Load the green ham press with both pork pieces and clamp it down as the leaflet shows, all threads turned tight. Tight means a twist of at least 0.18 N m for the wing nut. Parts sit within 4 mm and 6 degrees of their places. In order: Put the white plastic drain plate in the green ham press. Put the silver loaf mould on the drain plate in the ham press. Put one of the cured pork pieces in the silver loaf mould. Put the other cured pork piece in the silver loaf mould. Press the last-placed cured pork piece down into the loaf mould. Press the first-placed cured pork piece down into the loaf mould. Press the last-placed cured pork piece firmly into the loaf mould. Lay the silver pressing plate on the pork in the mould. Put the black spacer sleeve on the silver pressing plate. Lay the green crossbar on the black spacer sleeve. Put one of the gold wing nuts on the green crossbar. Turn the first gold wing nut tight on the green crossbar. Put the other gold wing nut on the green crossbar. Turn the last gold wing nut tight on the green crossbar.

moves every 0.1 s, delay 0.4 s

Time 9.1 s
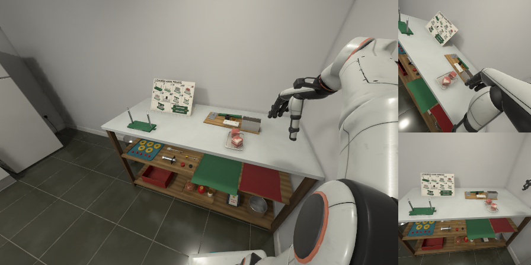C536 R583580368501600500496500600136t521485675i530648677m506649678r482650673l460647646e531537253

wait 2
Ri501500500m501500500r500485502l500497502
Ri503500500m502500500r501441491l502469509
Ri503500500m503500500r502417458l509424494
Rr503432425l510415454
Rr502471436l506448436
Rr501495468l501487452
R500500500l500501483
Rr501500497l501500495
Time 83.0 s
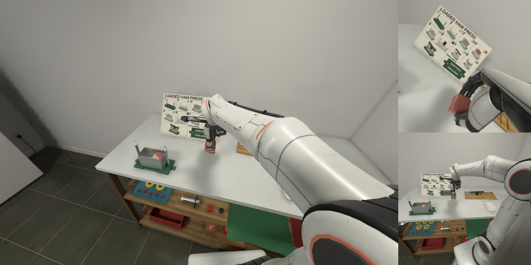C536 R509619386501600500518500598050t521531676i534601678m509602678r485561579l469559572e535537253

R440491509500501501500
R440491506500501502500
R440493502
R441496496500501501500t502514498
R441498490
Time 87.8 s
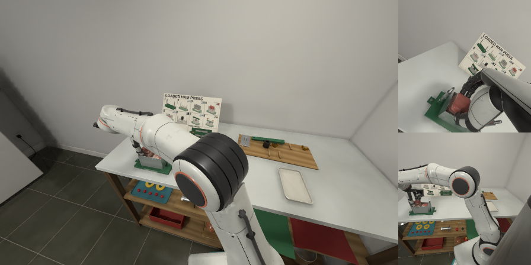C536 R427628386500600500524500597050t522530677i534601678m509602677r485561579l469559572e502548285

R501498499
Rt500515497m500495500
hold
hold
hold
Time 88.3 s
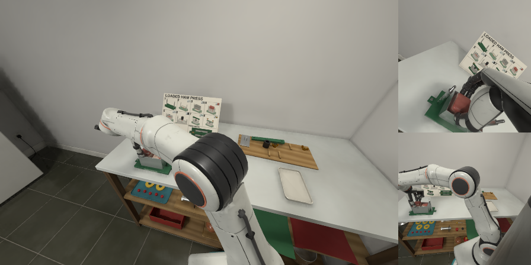C536 R427630386500600500524500597049t522530677i534601678m509601677r485561579l469559572e502548285

hold
Rt501511498i499495499m500495499
Rt500504500i500498500m500498500
Rt500499500i500501500m500501500
Rt500499500i500501500m500502500
Rt500499500i500502500m500503500
Rt500499500i500503500m500503500
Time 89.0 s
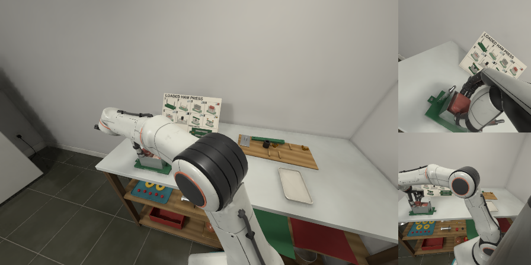C536 R427630386500600500524500597050t522530677i534601678m509602678r485561579l469559572e502548285

Rt500496499i500506500m500507500r500499502l500499502
R501500499m500507500r500500505
Rm500504500r500497508l501497507
Rt500499500i500501500r500499505l501499505
R501498499m500499500r501496506l502497505
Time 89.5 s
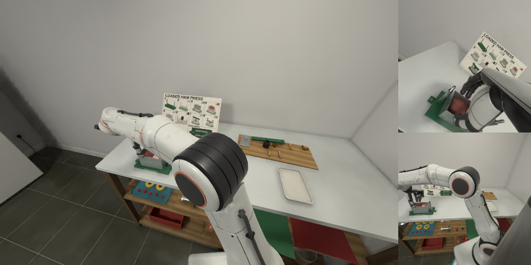C536 R427630386500600500524500597056t522527677i534604678m509605678r485561580l469559572e502548285

R501493499r500497505l501498504
R502488500
R508484502r500500503l500500502
R515482505r500501502l501501502
R525483509
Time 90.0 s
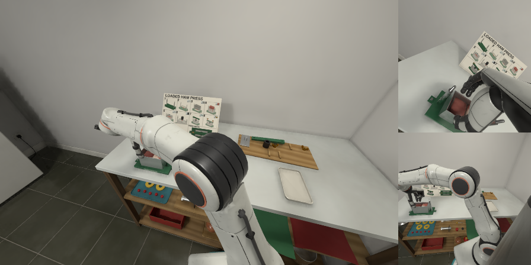C536 R427630385500600500524500597064t521523676i534609678m509610678r486558588l469556579e502548285

R536488512l500501502
R545495516
R549500518
R546502517
R538502513
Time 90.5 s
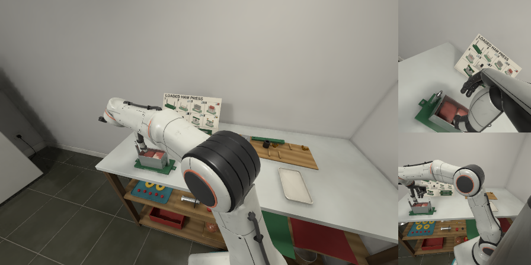C536 R435622389500600500524500597064t521523676i534609678m509609678r486557593l470555584e506546284

R528501509500501499500
R517500505
R509499502
hold
hold
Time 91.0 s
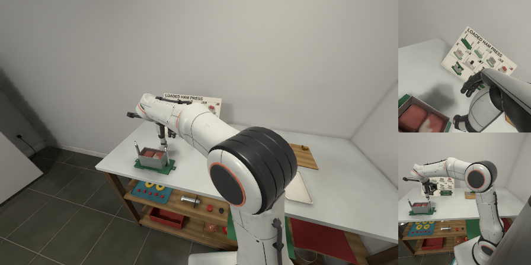C536 R458623397500600499524501597064t521523676i534609678m509609678r486557594l469556585e515543281

hold
hold
R495501498
R489502497
R478505495
R469507494
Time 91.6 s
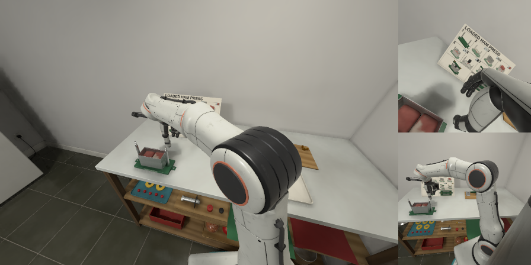C536 R461623398500600500525500597064t521523676i534609678m509609678r486557594l469556585e517542281

R463510493
R462511493
R468511493
R479510495
R489508497
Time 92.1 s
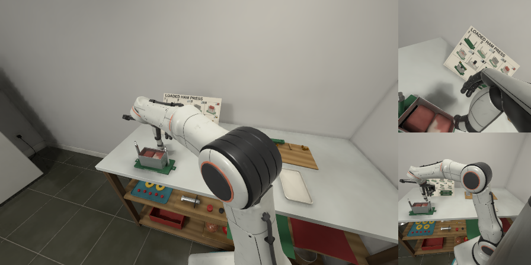C536 R449626396501600500525500597064t521523676i534609678m509609678r486557594l469556585e512544284

R496506498
R500503499
R502501499
hold
hold
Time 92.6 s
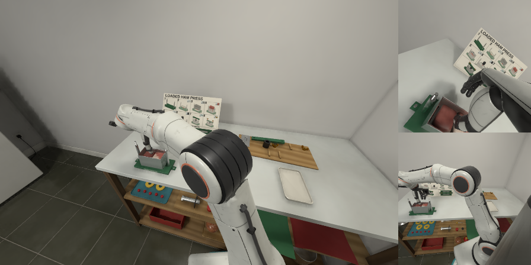C536 R437632394501600500525500597064t521523676i534609678m509609678r486557594l469556585e504549288

R501499499
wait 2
R501501499
R501504499
R501505499
R501505499
R501505499t500501500
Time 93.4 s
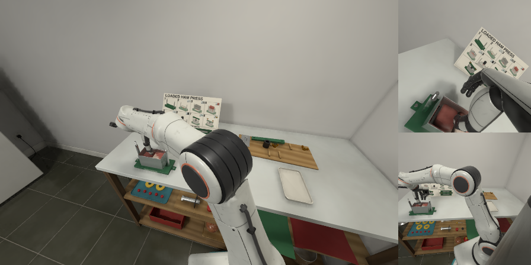C536 R437633394500600500525500597064t521523676i534609678m509609678r486557594l469556585e504549288

R501504500501500500500
R499504501
R497504501t501501501
R496504502
R496505502
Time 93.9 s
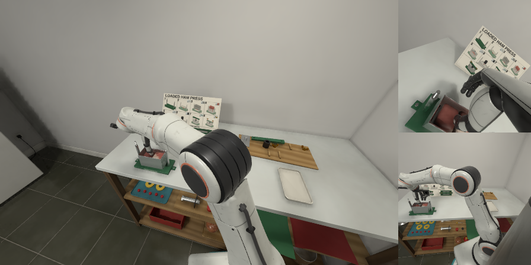C536 R436634394500600499525501597064t521524676i534609678m509609678r486557594l469556585e504549288

R496505502t504502500
R495505502t505502500
R495505502t506503500
R495505502t507503500
R495505502
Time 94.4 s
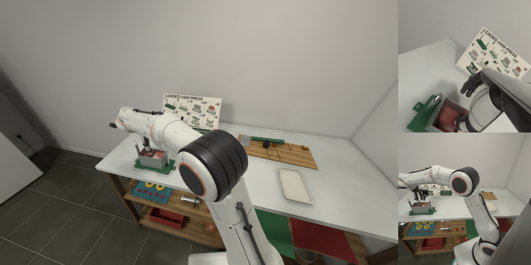C536 R434634395500600499524501597065t518523677i534609678m509609678r486557594l469556585e502550289

R495505502t507502500
R496505502t506502501
R496505502t506501501
hold
hold
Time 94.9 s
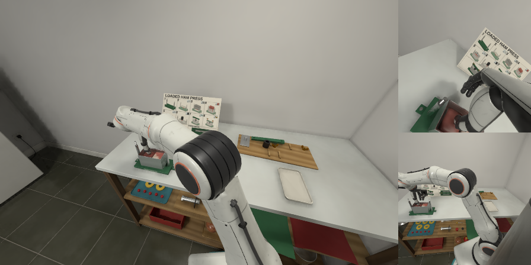C536 R432634396500600499524501597063t520524676i534609678m509609678r486557594l469556585e500551291

hold
R501501500501500500500
R500502499501500499500
R501500499502501499500
R504497498502501499500t501500500
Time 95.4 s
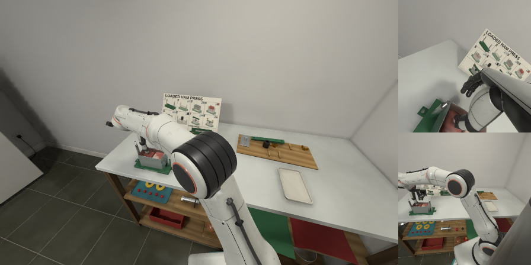C536 R430634397500600499524501597063t522524677i534609678m509609678r486557594l469556585e499552292

R512494498
R522492497t498500500
R532492497501501500500t497499499
R536495496t497499499
R531499496t498499500
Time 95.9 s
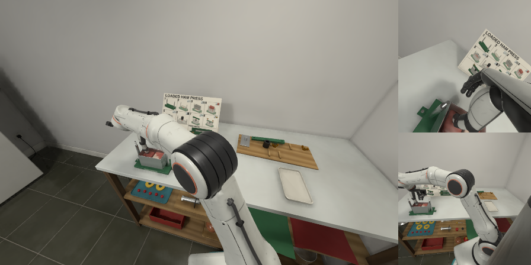C536 R431634397500600500524500597063t525525677i534609678m509609678r486557594l469556585e500552291

R524501497
R514504498t499500500
R507505499
R502504499
hold
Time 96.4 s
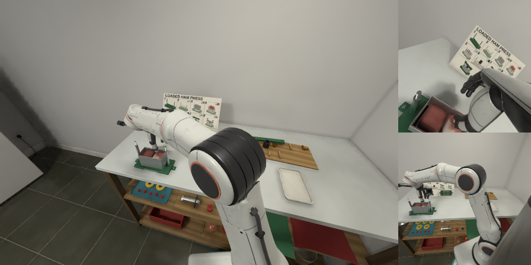C536 R445632396500600501525499597064t522524676i534609678m509609678r486557594l469556585e509546286

R501501499
hold
hold
hold
R501502499
